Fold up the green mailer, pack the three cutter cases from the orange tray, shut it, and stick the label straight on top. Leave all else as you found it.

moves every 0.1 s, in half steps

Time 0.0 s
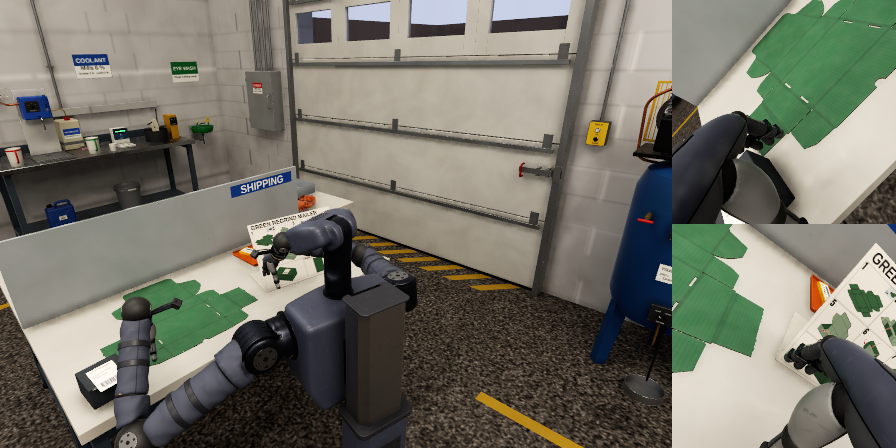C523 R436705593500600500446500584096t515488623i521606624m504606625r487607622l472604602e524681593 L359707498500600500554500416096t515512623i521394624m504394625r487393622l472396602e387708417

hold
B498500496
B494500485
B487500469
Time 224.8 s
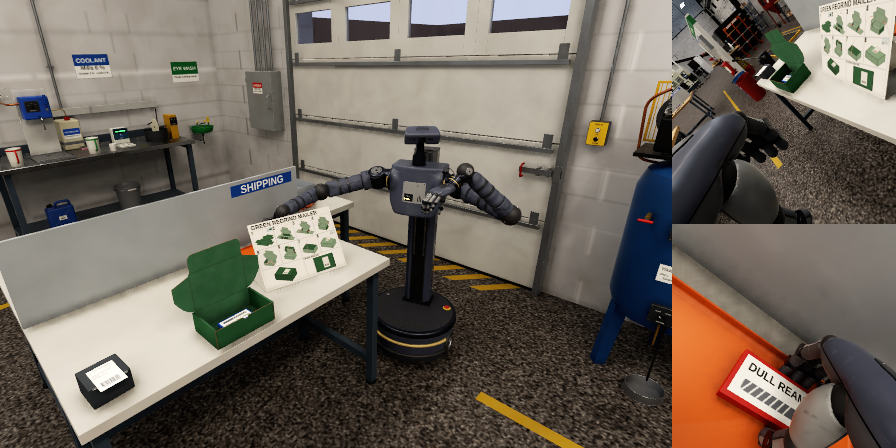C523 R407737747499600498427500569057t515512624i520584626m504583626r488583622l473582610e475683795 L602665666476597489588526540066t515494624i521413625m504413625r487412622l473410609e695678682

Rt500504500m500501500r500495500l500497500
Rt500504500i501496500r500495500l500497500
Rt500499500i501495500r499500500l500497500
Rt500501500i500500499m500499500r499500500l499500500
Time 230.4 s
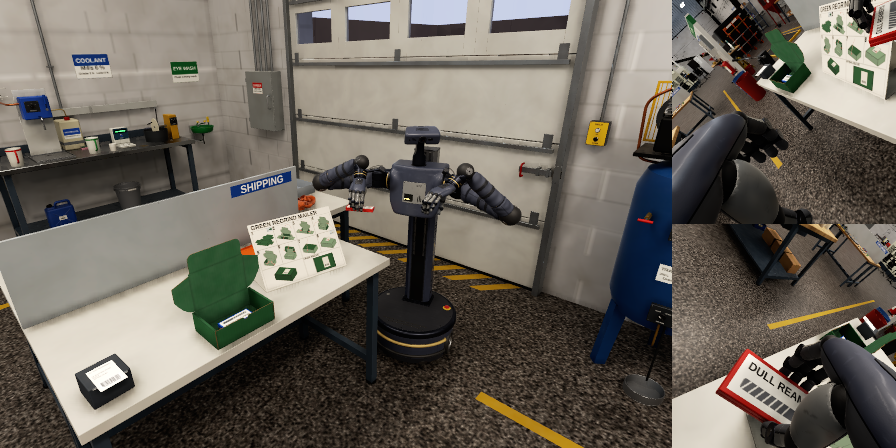C523 R527673704498600491481491402047t515517624i521580625m504580625r488579622l472576610e477664778 L603666666476597489588526540066t515494624i521413625m504413625r487412622l473410609e695678683

B485500527
R506496502 B477499542
L508496505 B470498555
R506496502 L508498505 B464498563
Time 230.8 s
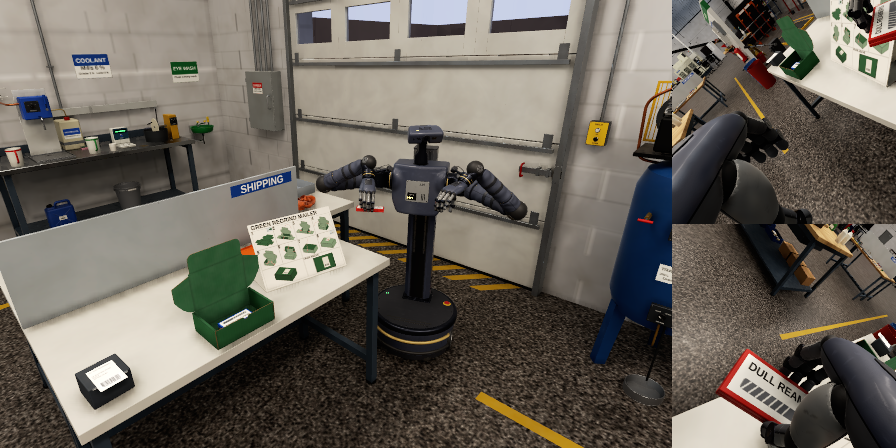C523 R542673702500600491493491401047t515517624i521580625m504580625r488579622l472576610e484664770 L621666674478597486583526550066t515494624i521413625m504413625r487412622l473410609e712678702

B461498567
L500498504 B459497571
B459497574
B460497570
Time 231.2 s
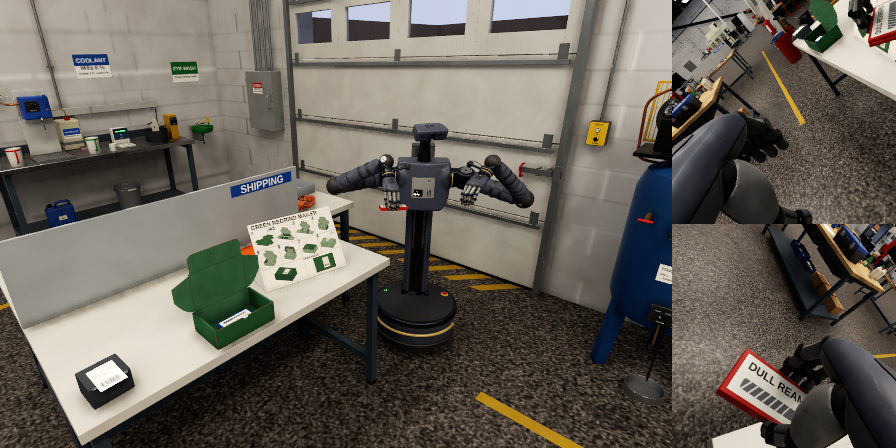C523 R570673706501600491514491401047t515517624i521580625m504580625r488579622l472576610e498664759 L654665696481597482570526567066t515494624i521413625m504413625r487412622l473410609e736678742

B463498564
B467498557
B473498547
L496502498 B480499535
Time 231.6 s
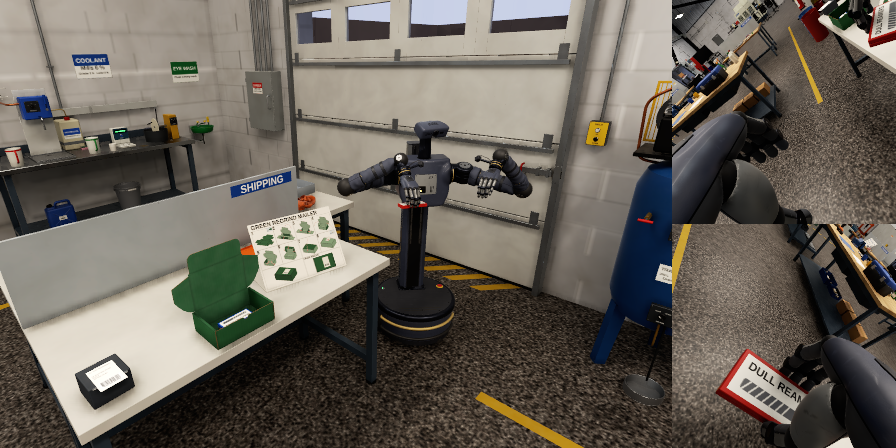C523 R592673714503600491532491406047t515517624i521580625m504580625r488579622l472576610e512664753 L676665719485596478557526578066t515494624i521413625m504413625r487412622l473410609e749678778

B487499520
R496502498 L496502494 B496499509
L494500496 B505500509
B513500522
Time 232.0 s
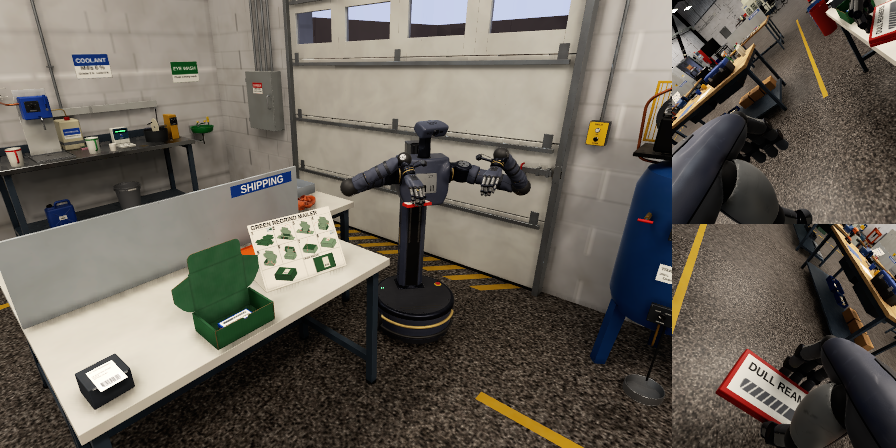C523 R596673716503600491535491407047t515517624i521580625m504580625r488579622l472576610e515664751 L680665724485596478554526580066t515494624i521413625m504413625r487412622l473410609e750678786

L504502496 B520500539
B527501552
R506498498 B533501563
B537502569
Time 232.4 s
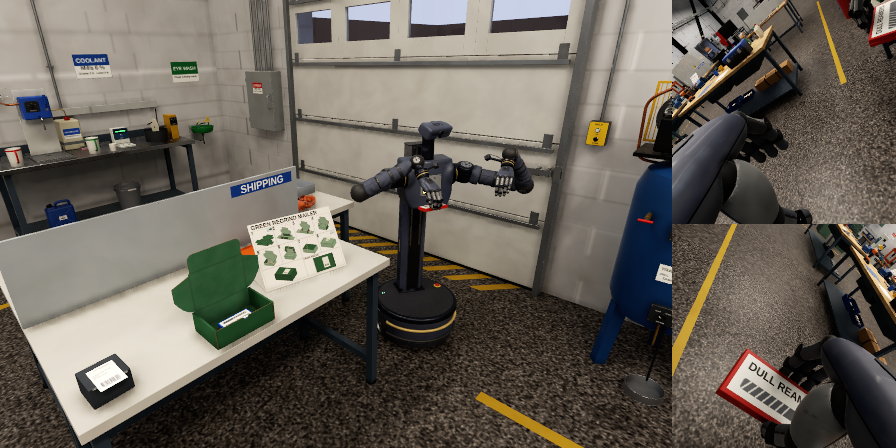C523 R617673702505600492548491413047t515517624i521580625m504580625r488579622l472576610e530664725 L698665722489597476541526587066t515494624i521413625m504413625r487412622l473410609e759678794

R502500498 B539502573
L502500500 B540503574
B538502571
Rm501487496 B534502564
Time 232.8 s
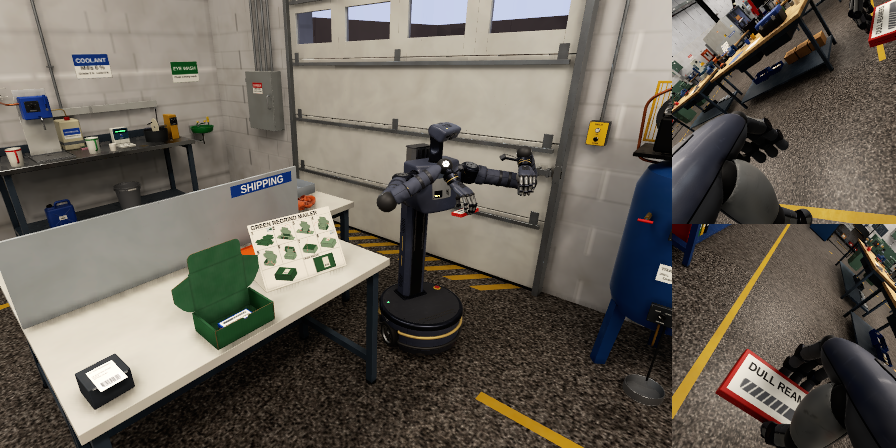C523 R646673688506600493564491424047t515517624i521580625m504580625r488579622l472576610e560664692 L722665723494597475524526594066t515494624i521413625m504413625r487412622l473410609e768678808

B530502555
B524501544
L496498502 B516501529
R496498502 B507501514
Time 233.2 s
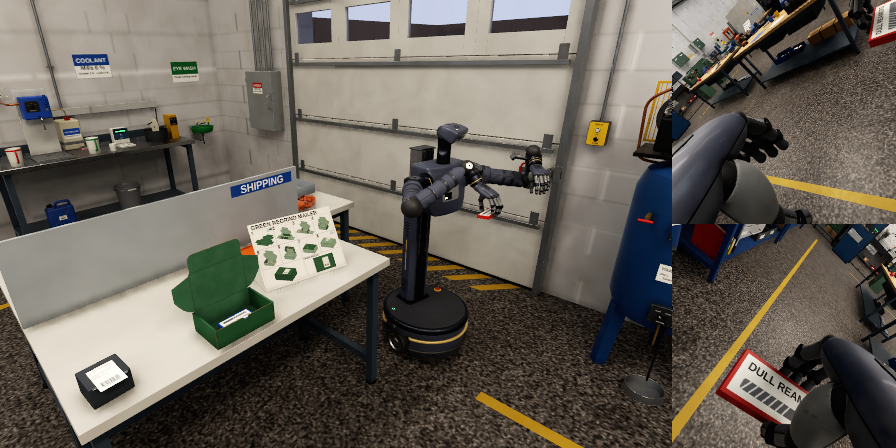C523 R672673681507600494576491435047t515517624i521580625m505580625r488580622l472576610e583664674 L742666728497597474509526596066t515494624i521413625m504413625r487412622l473410609e773678817

R492496501 L494498502
hold
L496498500
R502500500
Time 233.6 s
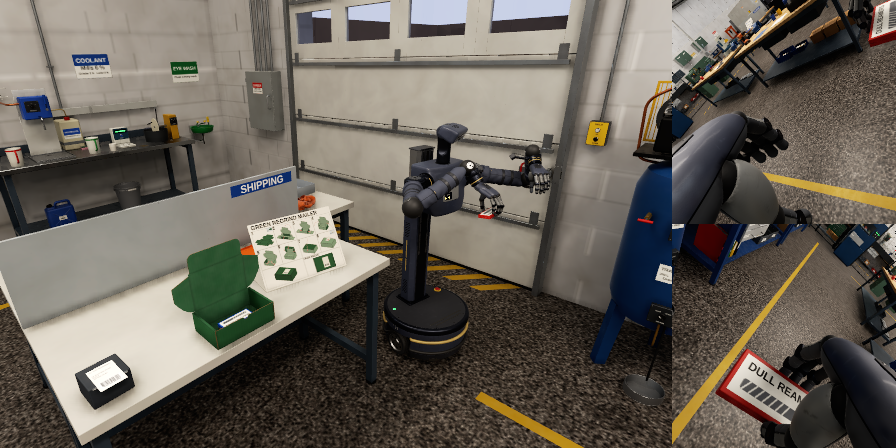C523 R672673682507600494576491436047t515517624i521580625m505580625r488579622l472576610e583664674 L741665729498597474508526596066t515494624i521413625m504413625r487412622l473410609e773678818

hold
hold
hold
hold
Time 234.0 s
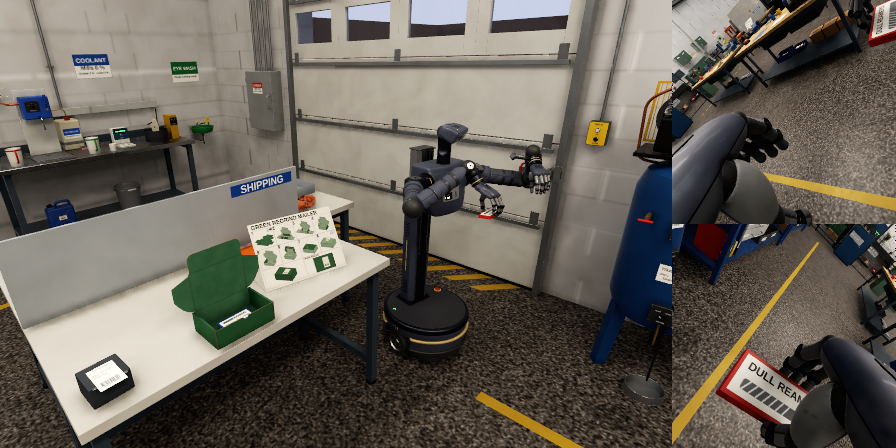C523 R672673682507600494576491435047t515517624i521580625m505580625r488580622l472576610e583664674 L741665729498597474508526596066t515494624i521413625m504413625r487412622l473410609e773678817

hold
B500500500
B501500499
B504500498
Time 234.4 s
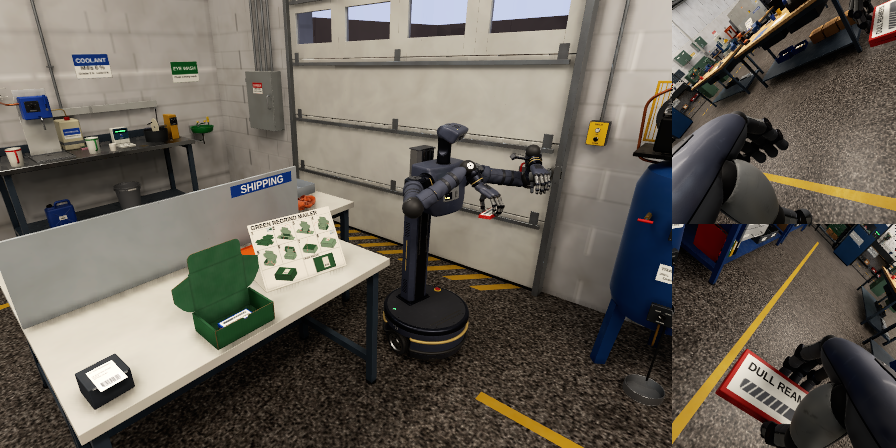C523 R672673681507600494576491435047t515517624i521580625m505580625r488579622l472576610e583664674 L741665729498597474508526596066t515494624i521413625m504413625r487412622l473410609e773678817

B507500496
B511500494
Rt503543483r500493499 B514500491
B518500489
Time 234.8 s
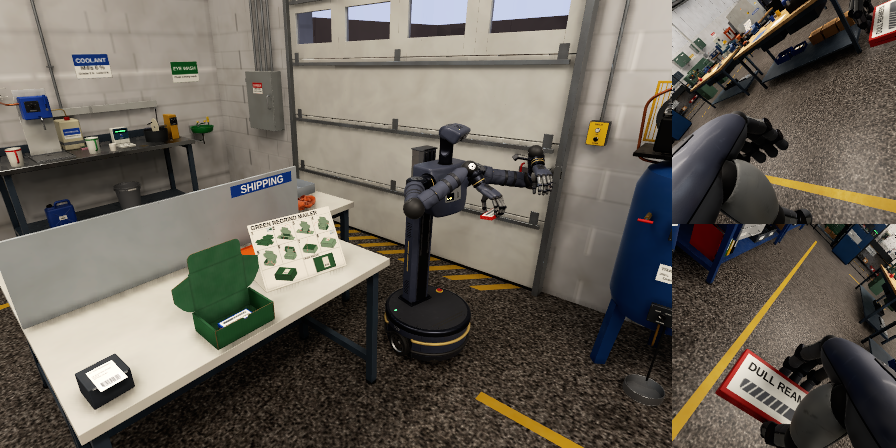C523 R673673677507600494575491434047t515517624i521580625m505580625r488579622l472576610e584664671 L743665724498597474510526596066t515494624i521413625m504413625r487412622l473410609e776678812

B521500488
B524500486
B527499484
B530499482
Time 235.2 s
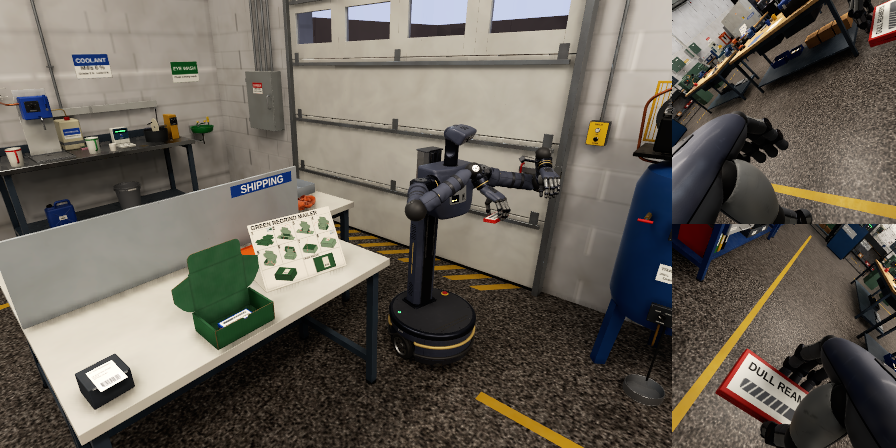C523 R674673667507600494572491432047t515517624i521580625m505580625r487579622l472576610e585664664 L746665711497597474513526596066t515494624i521413625m504413625r487412622l473410609e782678798

B534499482
B537499481
B540499479
L500500498 B542499478
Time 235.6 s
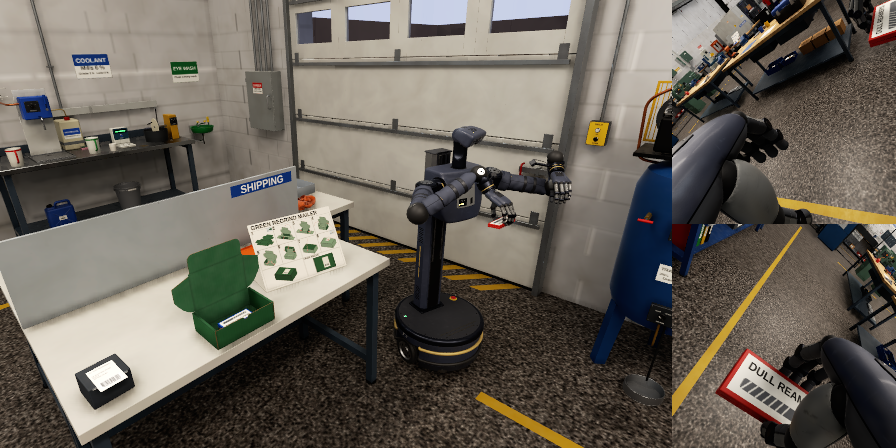C523 R675673652506600493568491427047t515517624i521580625m505580625r487579622l472576610e585664654 L749665691495597474519526595066t515494624i521413625m504413625r487412622l473410609e790678775

B545499477
B548499476
B551499474
B553498472
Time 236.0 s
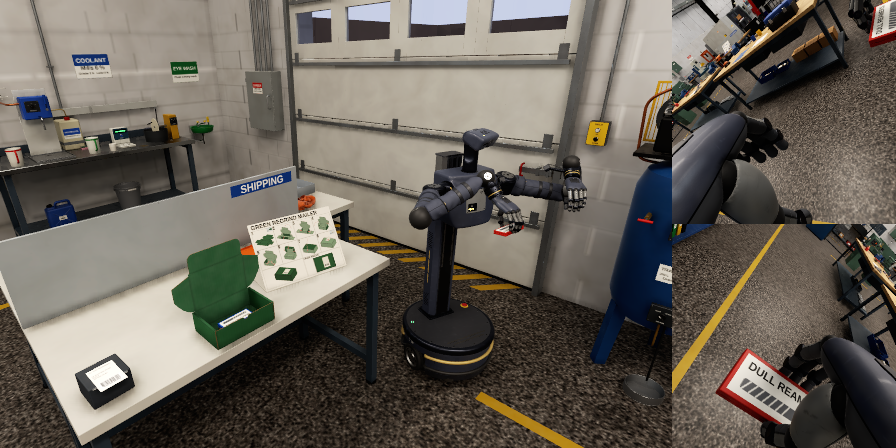C523 R675673632506600493563491423047t515517624i521580625m505580625r487579622l472576610e586664640 L752665665493597475526526593066t515494624i521413625m504413625r487412622l473410609e799678746

R498500498 B556498471
B558498472
B560498471
B562498469
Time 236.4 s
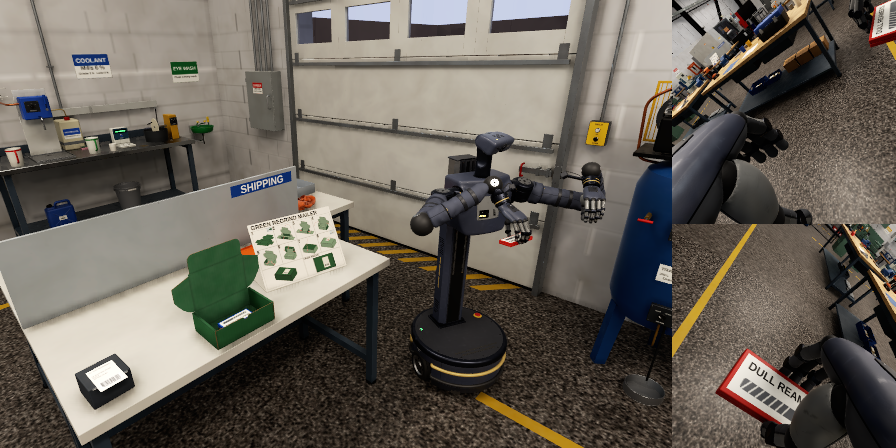C523 R672673607505600492555491417047t515517624i521580625m505580625r487579622l472576610e584664624 L752665633491597476535526590066t515494624i521413625m504413625r487412622l473410609e807678710

B564498468
B566498467
B567498466
L498500500 B569497465
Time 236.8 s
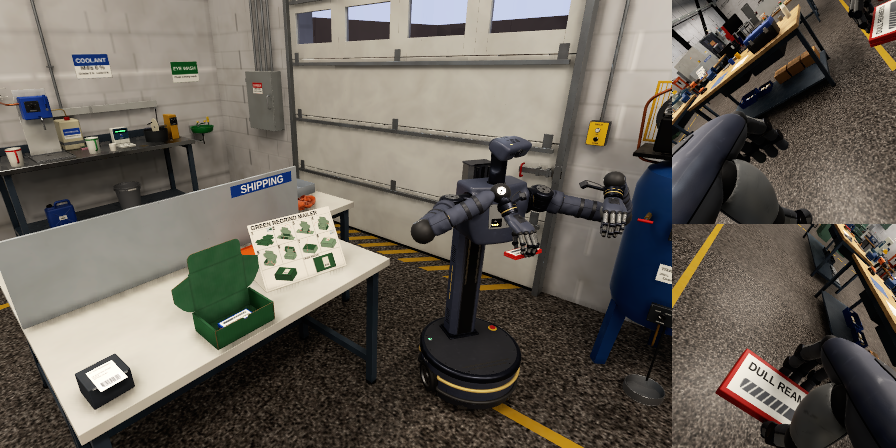C523 R667673580504600492546491412047t515517624i521580625m505580625r487579622l472576610e582664606 L749665598488597477544526586066t515494624i521413625m504413625r487412622l473410609e812678668

L498500500 B570497464
B571497465
B572497465
R500498502 B574497463
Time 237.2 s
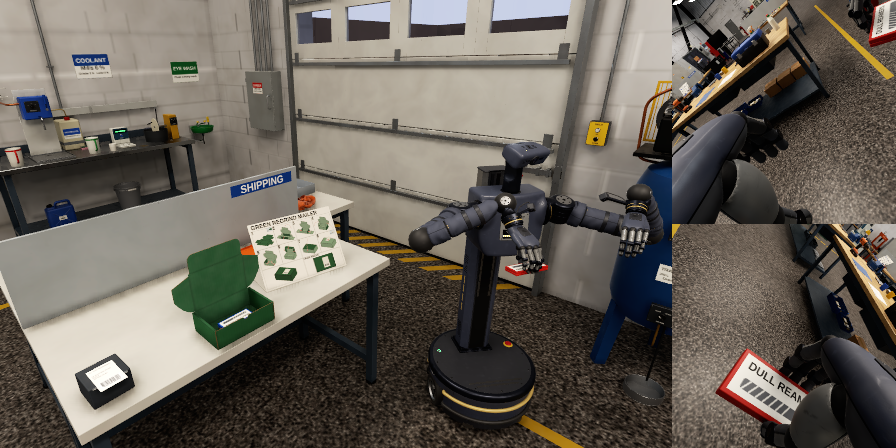C523 R658673551503600491536491407047t515517624i521580625m505580625r487579622l472576610e576664587 L742665559486597478553526580066t515494624i521413625m504413625r487412622l473410609e812678622

B574497463
B575497463
B575497463
B575497462
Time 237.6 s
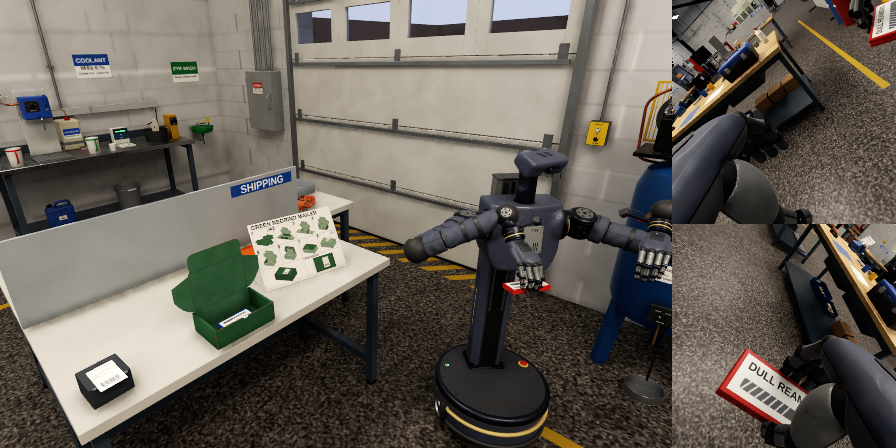C523 R646673521502600491525491403047t515517624i521580625m505580625r487579622l472576610e568664567 L729665520483597480562526574066t515494624i521413625m504413625r487412622l473410609e806678574

B575497462
B576497462
B576497462
B575497462
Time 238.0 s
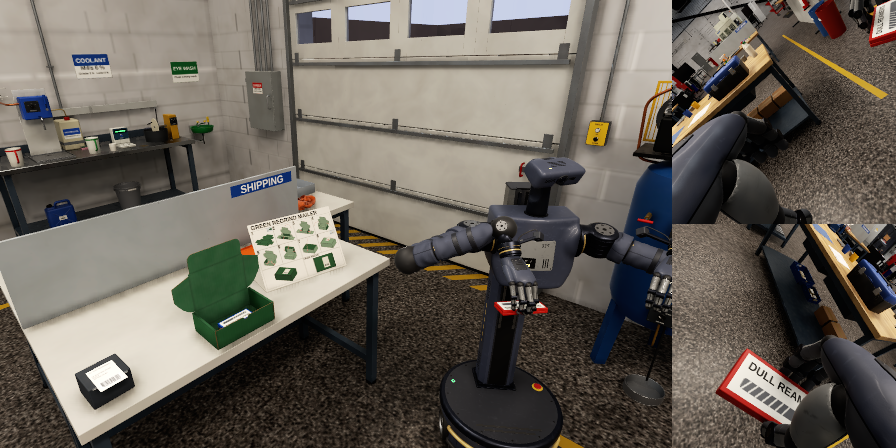C523 R629673494501600491513491401047t515517624i521580625m505580625r487579622l472576610e558664548 L712665482481597482571526566066t515494624i521413625m504413625r487412622l473410609e795678526

B574497463
B574497463
B573497463
B572497464
